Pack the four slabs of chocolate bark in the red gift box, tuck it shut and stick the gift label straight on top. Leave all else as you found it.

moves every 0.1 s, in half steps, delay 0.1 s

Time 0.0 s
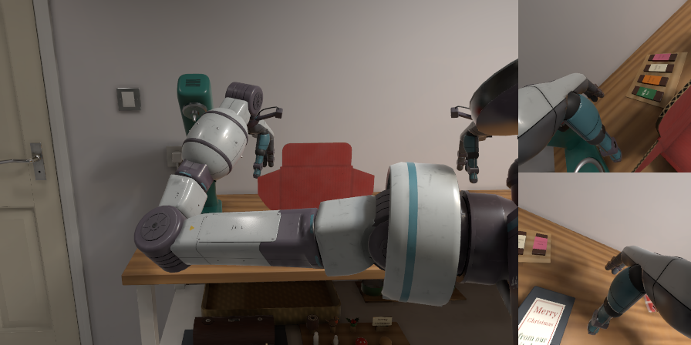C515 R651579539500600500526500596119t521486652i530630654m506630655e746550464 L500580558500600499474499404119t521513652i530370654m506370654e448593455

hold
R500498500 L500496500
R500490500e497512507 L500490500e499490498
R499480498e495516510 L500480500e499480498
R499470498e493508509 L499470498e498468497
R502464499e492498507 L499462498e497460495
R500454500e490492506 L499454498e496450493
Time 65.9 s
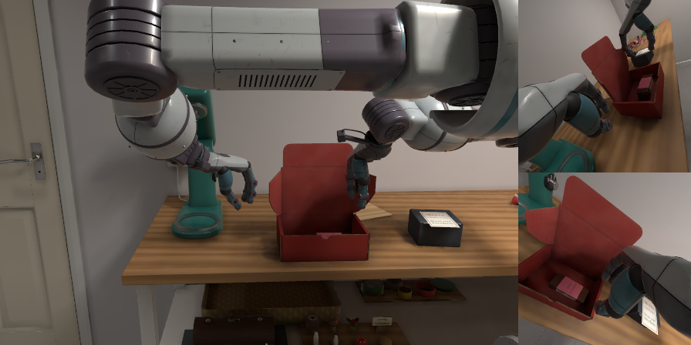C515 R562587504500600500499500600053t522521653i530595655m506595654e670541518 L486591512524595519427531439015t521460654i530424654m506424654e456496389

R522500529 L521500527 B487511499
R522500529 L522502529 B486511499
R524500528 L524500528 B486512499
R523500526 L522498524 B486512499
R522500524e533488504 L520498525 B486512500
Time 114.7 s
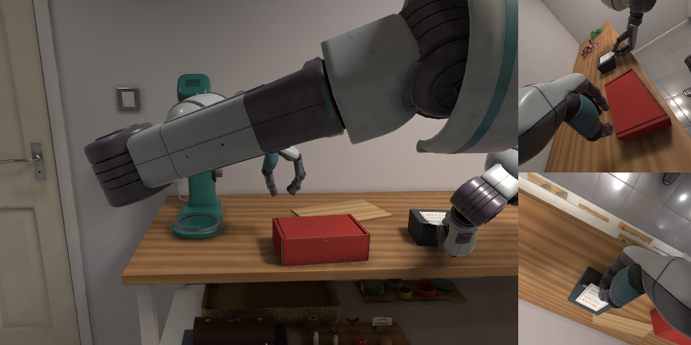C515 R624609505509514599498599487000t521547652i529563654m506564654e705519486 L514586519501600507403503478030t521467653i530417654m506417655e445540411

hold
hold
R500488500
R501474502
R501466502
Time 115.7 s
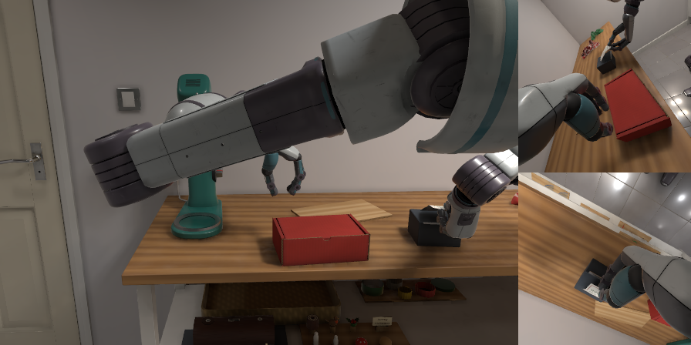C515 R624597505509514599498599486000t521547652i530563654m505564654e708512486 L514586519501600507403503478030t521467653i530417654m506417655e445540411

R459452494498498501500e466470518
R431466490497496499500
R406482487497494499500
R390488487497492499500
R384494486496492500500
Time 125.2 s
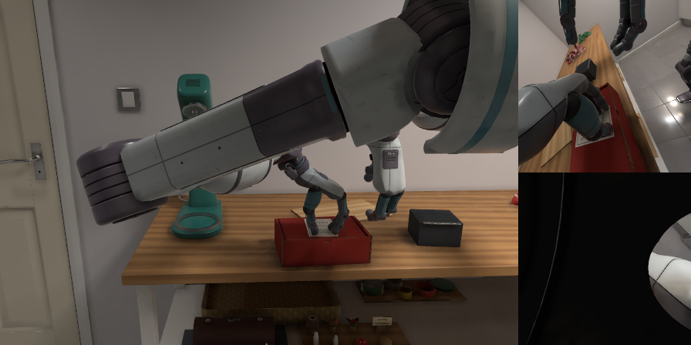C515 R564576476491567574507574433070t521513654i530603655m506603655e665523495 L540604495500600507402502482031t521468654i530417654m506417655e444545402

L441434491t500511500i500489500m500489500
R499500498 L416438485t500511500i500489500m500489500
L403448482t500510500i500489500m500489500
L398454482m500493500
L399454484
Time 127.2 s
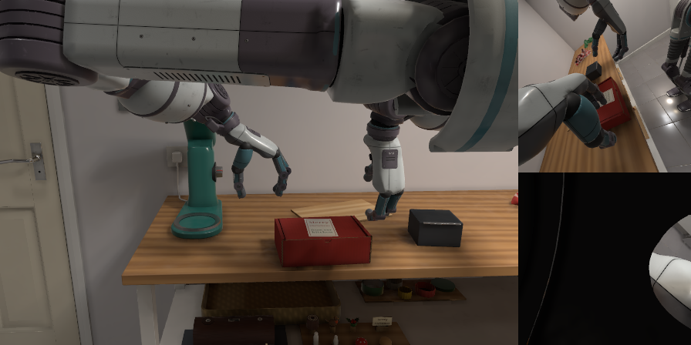C515 R564576476491567574507574433070t521513654i530603655m506603655e665523495 L498576488501600507402503482070t521487653i530397655m506397655e433492383

done
